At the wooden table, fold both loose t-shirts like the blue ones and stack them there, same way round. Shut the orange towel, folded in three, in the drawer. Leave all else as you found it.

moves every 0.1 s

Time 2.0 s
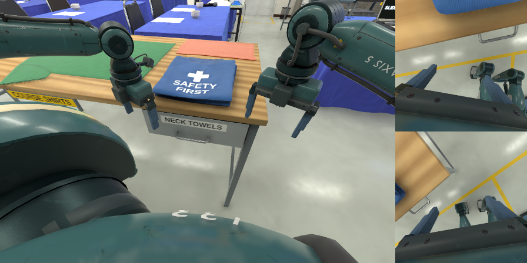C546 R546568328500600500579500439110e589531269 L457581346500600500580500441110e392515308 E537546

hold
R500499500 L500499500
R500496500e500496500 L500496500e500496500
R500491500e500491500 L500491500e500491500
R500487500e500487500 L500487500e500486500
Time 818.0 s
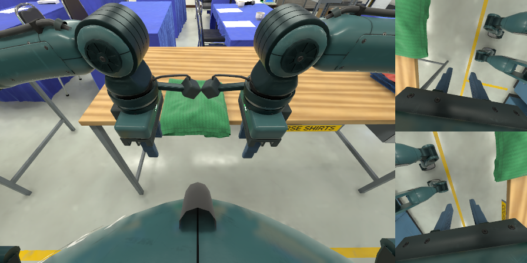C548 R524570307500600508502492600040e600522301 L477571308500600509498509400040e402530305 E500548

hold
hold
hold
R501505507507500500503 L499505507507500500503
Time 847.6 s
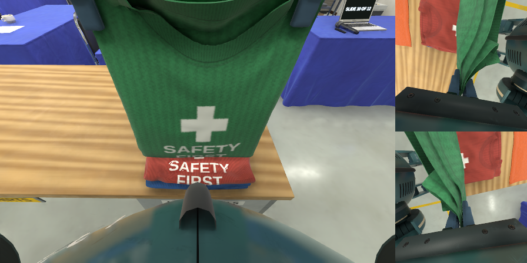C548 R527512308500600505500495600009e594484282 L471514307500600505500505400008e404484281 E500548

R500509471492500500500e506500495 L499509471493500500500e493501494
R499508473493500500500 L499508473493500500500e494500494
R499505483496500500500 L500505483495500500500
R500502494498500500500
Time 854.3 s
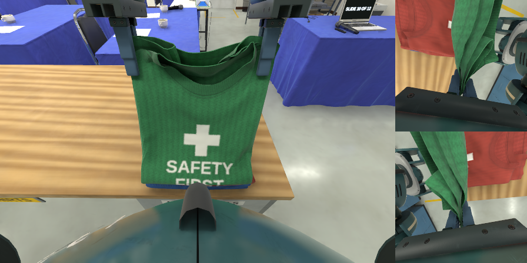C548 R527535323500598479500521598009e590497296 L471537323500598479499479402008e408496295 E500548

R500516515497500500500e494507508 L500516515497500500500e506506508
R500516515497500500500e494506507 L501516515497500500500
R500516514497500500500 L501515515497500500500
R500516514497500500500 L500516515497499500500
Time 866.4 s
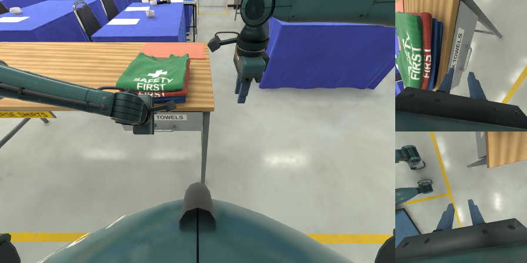C548 R529568350500600505500495600034e588507303 L461599356500574567500567426033e398519300 E500548

R501501481 L492529501516500501500e491541502
R501501481 L492529502517499501500e493542501
R501501480499500500500e505498496 L493529501517500500500e496545499
R501501480 L493529501516500500500e497547495
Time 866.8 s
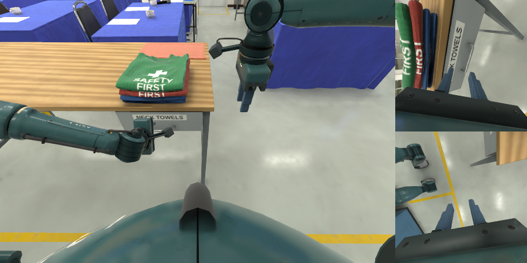C548 R529569342500600503500497600037e592505300 L458613356500556583500583444036e395538300 E500548

R501501479499500500500 L494528502516500500500e501544495
R501501477 L496527502516500500500e505542495
R501502476498500500503 L497527507514500500500e508535497
R501501475 L497525515512500500500
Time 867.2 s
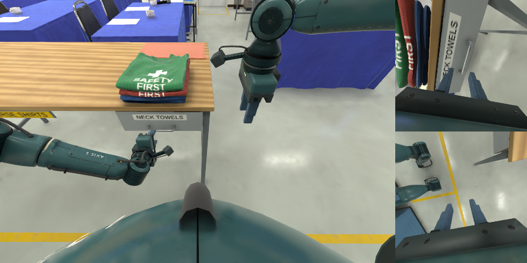C548 R530570331500600501500499600040e596504297 L456625358500536593501593464036e397556298 E500548

R501501473 L498524524511500501500
R501501473499500500500 L499522528509500501500
R501501483 L500513519505500500500
L500504506
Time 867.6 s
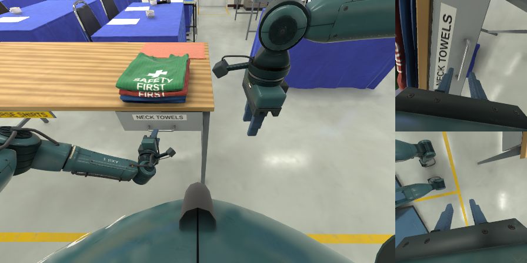C548 R530570323500600501500499600040e600504295 L456632367500526597500597474036e403565299 E500548

R500500499499500500500
L500500500500500500500
hold
hold
hold
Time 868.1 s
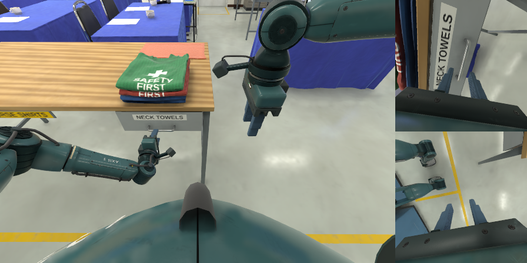C548 R530570322500600500500500600040e600504295 L456632367500526597500597474036e403565299 E500548

L500502510
L500505519
L501506522e511501506
L501506521e512501506
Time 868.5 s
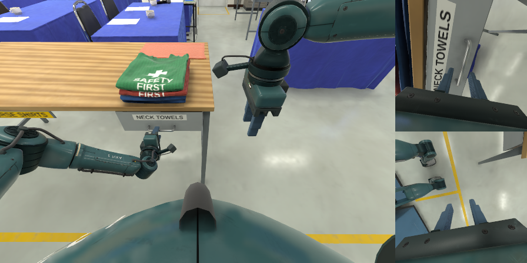C548 R530570322500600500500500600040e600504295 L456634373500526597500597474036e406566301 E500548

L501506521e511502505
L500506519e510503504
L500503512
hold
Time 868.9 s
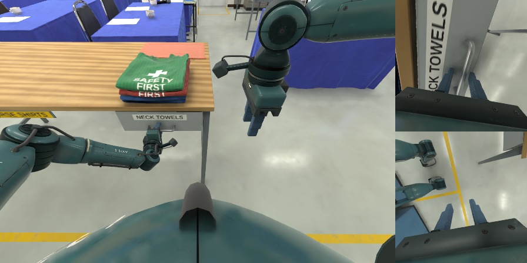C548 R530570322500600500500500600040e599504295 L456636381499526597500597474036e410567303 E500548

hold
hold
L500500501500500500491
hold
hold
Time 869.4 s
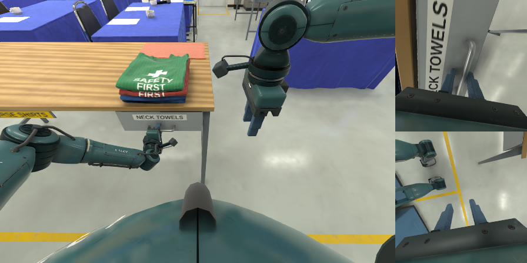C548 R530570322500600500500500600040e600504295 L456636381500526597500597474027e411567303 E500548

hold
L501501500500501500491
hold
hold
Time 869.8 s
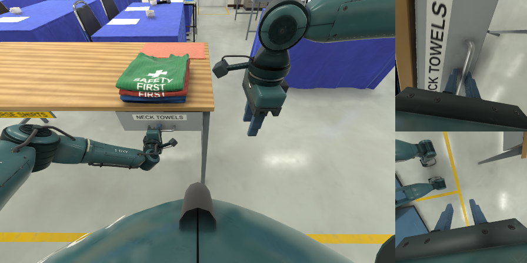C548 R530570322500600500500500600040e600504295 L456636381500526597500597474018e411567303 E500548

hold
L500500500500500500492
hold
hold
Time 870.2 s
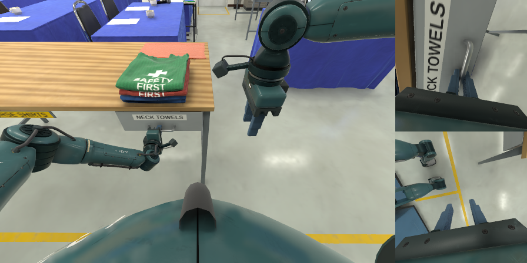C548 R530570322500600500500500600040e600504295 L456637381500526597500597474010e411567302 E500548

hold
L500498500500500500489
hold
hold
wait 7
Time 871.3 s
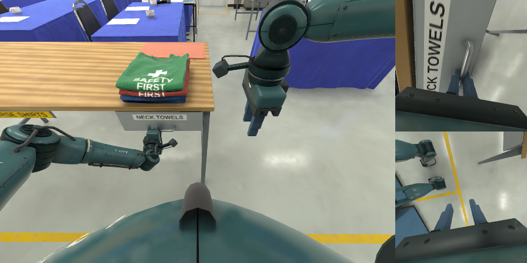C548 R530570322500600500500500600040e600504295 L456637381500526596500596474010e411567302 E500548

L500497496
L500496489501499499500
L500495482
L500495480
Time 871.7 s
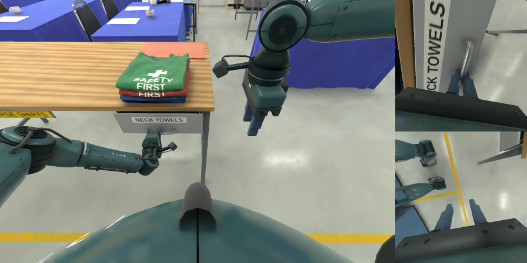C548 R530570322500600500500500600040e600504294 L456637377500526596500596474010e409567301 E500548

L500495480
L500495480
L500495480
L500496481502499499500
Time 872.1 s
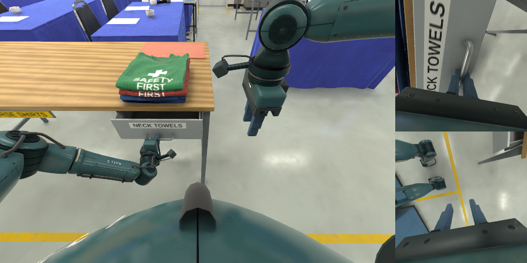C548 R530570322500600500500500600040e600504294 L456637367500526597500597474010e405568299 E500548

L500496481
L500496480502499500500
L500497479
L500497479
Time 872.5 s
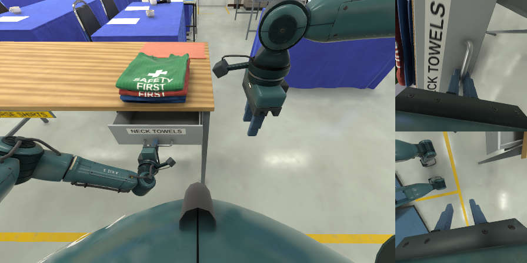C548 R530570322500600500500500600040e600504294 L456637358500525597500597475010e403570296 E500548

L500498480
L501498480
L501498479
L501499479
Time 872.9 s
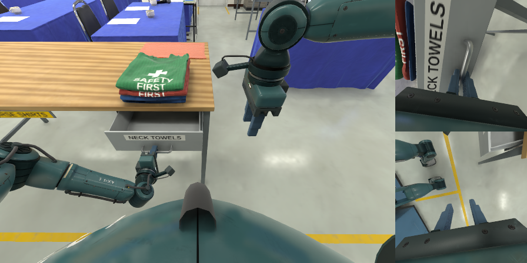C548 R530570322500600500500500600040e600504294 L456637350500524597500597476010e401571294 E500548

L501499479
L501499479
L501499479
L501500479
